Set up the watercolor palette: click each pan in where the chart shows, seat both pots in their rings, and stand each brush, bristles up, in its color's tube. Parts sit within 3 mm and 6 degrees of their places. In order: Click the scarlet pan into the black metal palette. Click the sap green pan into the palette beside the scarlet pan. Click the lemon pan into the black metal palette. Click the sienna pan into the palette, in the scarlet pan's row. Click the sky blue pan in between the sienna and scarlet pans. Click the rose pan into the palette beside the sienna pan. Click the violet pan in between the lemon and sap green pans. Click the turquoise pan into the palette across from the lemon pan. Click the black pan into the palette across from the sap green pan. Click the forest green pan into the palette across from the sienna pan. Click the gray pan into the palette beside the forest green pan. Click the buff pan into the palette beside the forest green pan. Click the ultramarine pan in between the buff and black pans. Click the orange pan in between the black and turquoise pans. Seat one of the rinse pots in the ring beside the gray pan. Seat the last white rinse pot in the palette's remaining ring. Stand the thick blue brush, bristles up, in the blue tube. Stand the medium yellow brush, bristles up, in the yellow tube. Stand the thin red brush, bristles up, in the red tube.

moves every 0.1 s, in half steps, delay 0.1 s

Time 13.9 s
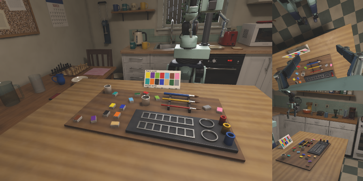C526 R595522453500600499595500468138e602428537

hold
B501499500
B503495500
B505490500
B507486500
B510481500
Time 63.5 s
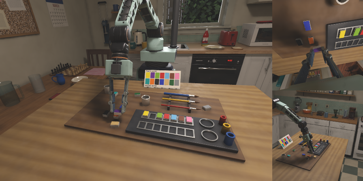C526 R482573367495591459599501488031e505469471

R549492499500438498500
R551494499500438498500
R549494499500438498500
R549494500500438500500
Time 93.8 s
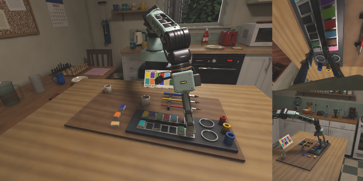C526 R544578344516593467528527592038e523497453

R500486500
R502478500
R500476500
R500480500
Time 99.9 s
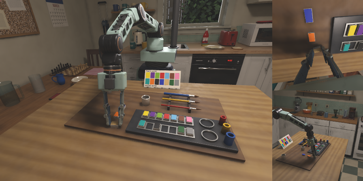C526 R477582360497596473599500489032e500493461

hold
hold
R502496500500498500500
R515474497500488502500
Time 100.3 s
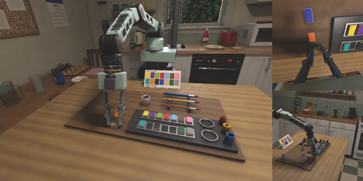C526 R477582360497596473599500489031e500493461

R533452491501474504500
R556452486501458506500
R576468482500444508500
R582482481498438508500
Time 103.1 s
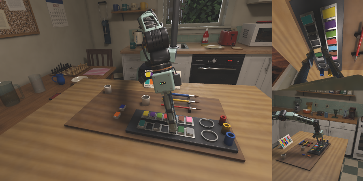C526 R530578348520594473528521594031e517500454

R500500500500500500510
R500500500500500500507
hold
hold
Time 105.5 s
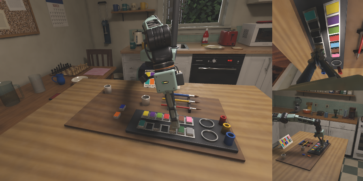C526 R531576345520594473528521594000e523508452

R500532500
R500552500
R500554502502500500500
R500548500
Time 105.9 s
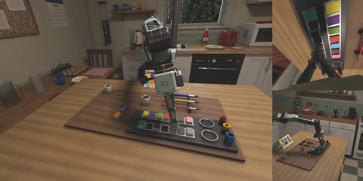C526 R531577345520594471529522593000e523509451

R500524500
R500498500504500501515
R500488500
R500480502500500500538
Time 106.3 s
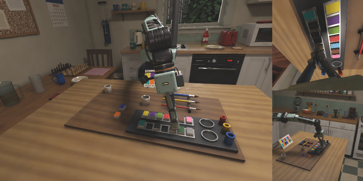C526 R531577345519594473529521593004e522507452

R495478511
R492482519
R495488515
R499496506
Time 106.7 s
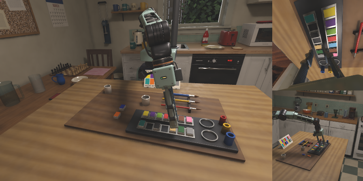C526 R530573348519594473529521593038e518499454

hold
hold
R480486518502500498500
R459474536505500497500
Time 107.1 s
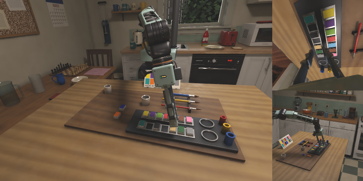C526 R530573348519594473529521594038e517497454

R431478554507500497500
R417496570511500496503
R412506575511500494503
R410508576511500496500e428478540
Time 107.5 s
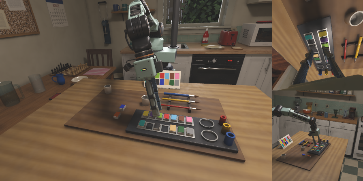C526 R515570361521595479529515594041e506487461

R407510578511500496500e434484539
R410512576511500496500e441490536
R412514575513500495500e449498536
R415514571511498496500
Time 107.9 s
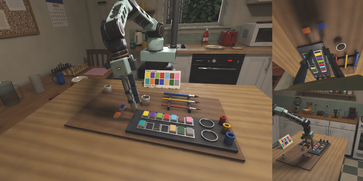C526 R495572378524596486530507595041e491482470

R429520560509498498500
R449524544507500497500
R473518523
hold
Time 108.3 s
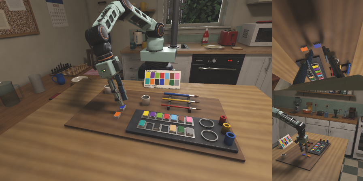C526 R481576389526596491529501596041e482483476

R502500500502500500500
hold
hold
R500512500
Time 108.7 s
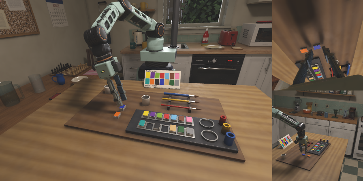C526 R481577389526596492529500596041e482484476

R500522500
R502528500
R502526500
R500516500
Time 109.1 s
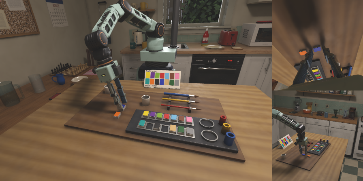C526 R481581389526596492529500596041e482485476

R498506500500500500460
hold
hold
hold
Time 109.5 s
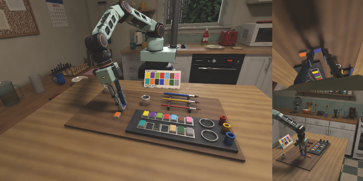C526 R480583389527596492529500596031e481487475

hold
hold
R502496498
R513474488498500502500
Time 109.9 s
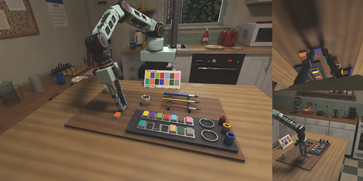C526 R480583389526596492529500596031e481487475

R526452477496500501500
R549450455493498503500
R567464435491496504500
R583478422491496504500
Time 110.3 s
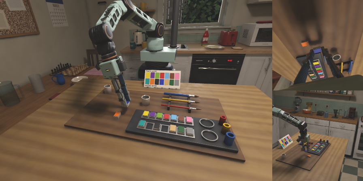C526 R488574382525596489528504596032e485483474

R585484420489498504500
R583488422487498503500
R581486421487496505500
R583492422487496503500
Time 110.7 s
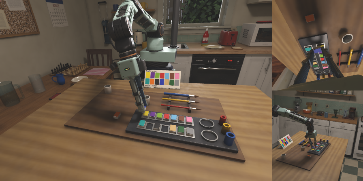C526 R506570365523596482526512596031e497486465

R580498425487498503500
R562516442489498502500
R539528461493498503500
R519522480
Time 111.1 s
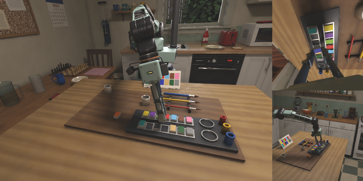C526 R522571352521595476523519595031e511495457

R506508493
hold
hold
R500508500500506500500
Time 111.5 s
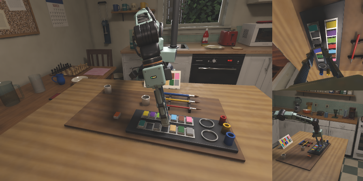C526 R523573350521594474523521595031e513498455

R500518502500512500500
R500520502500510500500
R498514500
R498510500
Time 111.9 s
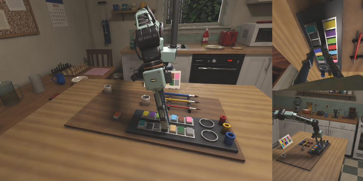C526 R523577350519594473529521594031e512497456

R500508500
hold
R500502500
R500502500
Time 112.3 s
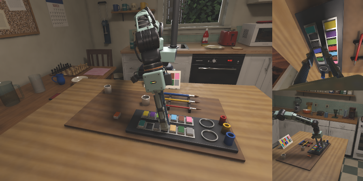C526 R523578350519594473529521594031e512498455

hold
hold
R500500500500500500510
R500500500500500500507
hold
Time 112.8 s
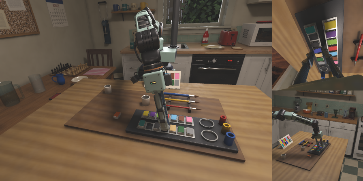C526 R523578350519594473529521594032e512498455

hold
R500498500
R500490500
R500480500
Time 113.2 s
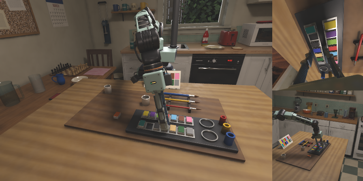C526 R523578350519594473529521594038e512498455

R500476500
R500478500
R500488500
hold
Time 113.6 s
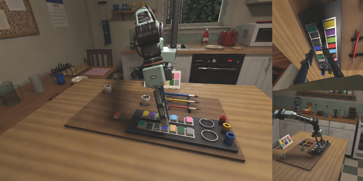C526 R523573350519594473529521594038e513496456

hold
R505506489
R509512479500500500462
R508512483
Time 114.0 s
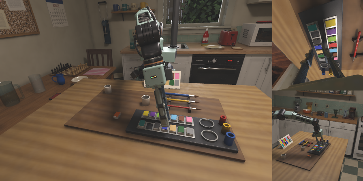C526 R524574349519594473529521594038e514498455

hold
hold
R500500500
hold
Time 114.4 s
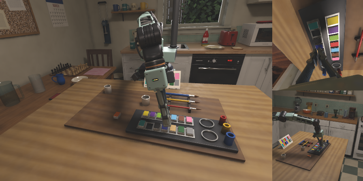C526 R524575347519594473529521594000e517503453

R500502500
R500506500
R500512500
R500516500
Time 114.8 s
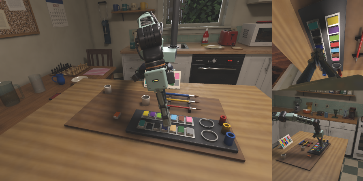C526 R525576347519594473529521594000e517503453

R500520500
R500534500
R500552500500500500500
R500554500
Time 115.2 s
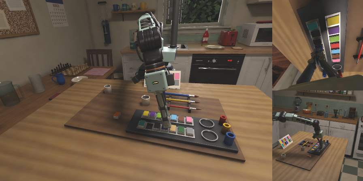C526 R524577347519594472529522593000e517504453

R500548500
R500524500
R500498500504498501515
R500488500
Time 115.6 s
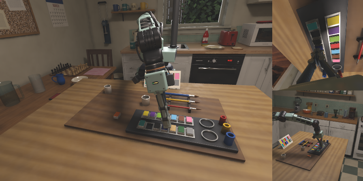C526 R525577347519594473529521593000e516503453

R500482502500500500538
R495480511
R490484518
R493488515
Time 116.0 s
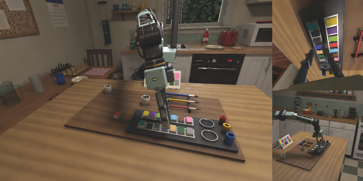C526 R524574349519594473529521593038e515499454

R499496506
hold
hold
R477486511503500503500
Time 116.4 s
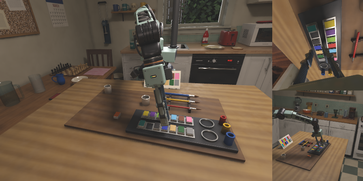C526 R523573350519594473529521594038e513495456

R451474526508500508500
R422482540514500511500
R401500550519502516503
R394512555521502517500
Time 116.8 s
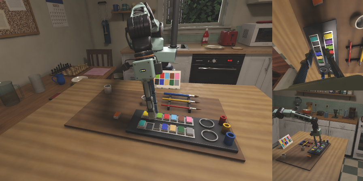C526 R511570357512597480528516595038e510493457

R396512555521502517500
R395514557521502517500
R400518554519504516500
R416524545515504516500
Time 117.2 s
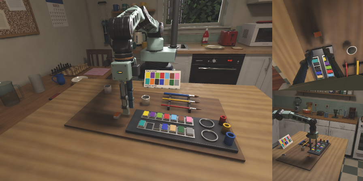C526 R488573368500600495528505596041e506496458

R442526532512502511500
R469518518
R491508504503500503500
hold
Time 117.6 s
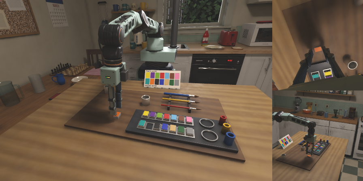C526 R477577374494600502529500596041e504501458

hold
R500510500
R504520501
R504528501
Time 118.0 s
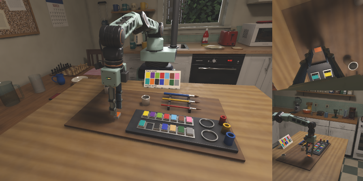C526 R477578374493600502529500596041e505502457

R500526500
R500516500
R500506500500500500460
hold
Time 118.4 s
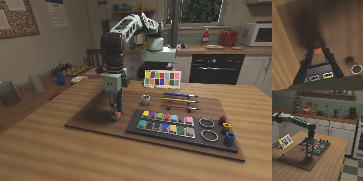C526 R478583374493600502529500596041e504503457

R500500500
hold
hold
hold
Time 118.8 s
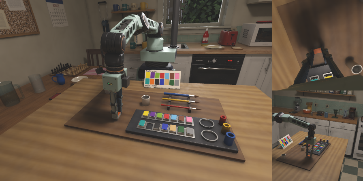C526 R478583374493600502529500596031e504503457

R502496498
R517472489496500501500
R536450477493500503500
R564448461489500504500e527466498
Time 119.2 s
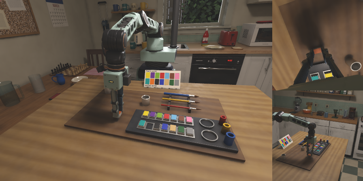C526 R480579372493600500529502596031e505501457

R590468444485502505500e539474492
R604482435483502504500
R602488436483502504500
R586502445485500505500
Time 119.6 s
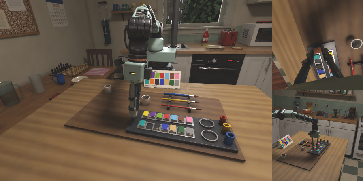C526 R499572361489599490530513594031e513496456

R562510458487500503500
R533510479
R510504494
hold
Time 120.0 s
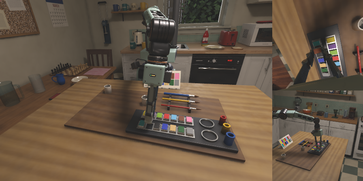C526 R511573354487598483530521593031e522497453

hold
R500510500500498500500
R500520500
R500520500500498500500
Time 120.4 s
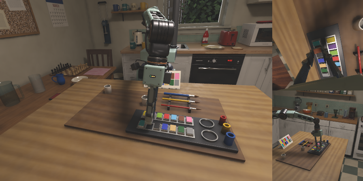C526 R511575354488598482530521593031e522498453

R500514500
R500510500
R500508500
R500504500
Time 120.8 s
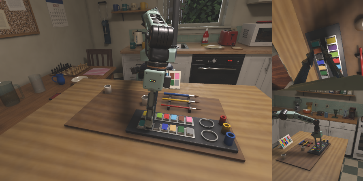C526 R511578354488598482529520593031e521499453

hold
hold
R500500500500500500510
R500500500500500500507
hold
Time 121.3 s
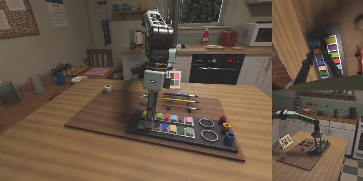C526 R511578354488598482529521593032e521499453

R500500500
R500498500
R500490500
R500482500
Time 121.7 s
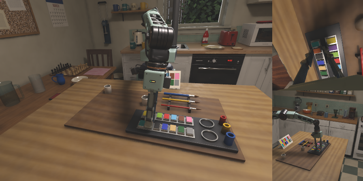C526 R511578354488598482529521593038e521499453

R500476500
R500478500
hold
R500496500
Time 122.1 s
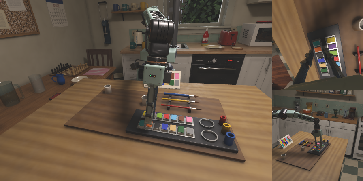C526 R511573354488598482529521593038e521497454

hold
hold
R487508493
R478514487500500502462
R484514490
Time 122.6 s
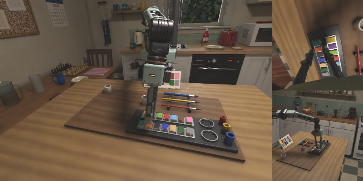C526 R510574353488598482529521593038e522499453

hold
hold
hold
R500500500
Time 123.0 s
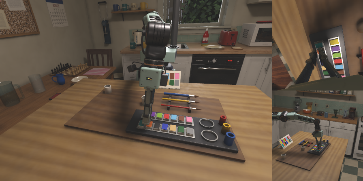C526 R508575352487598482529521593003e523504452

hold
R500506500
R500512500
R500518500
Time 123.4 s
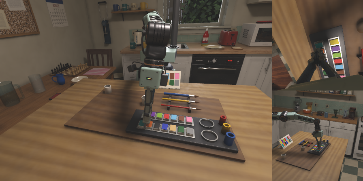C526 R508576352487597482529521593000e523504452

R500522500
R500534500
R500552500
R500554502
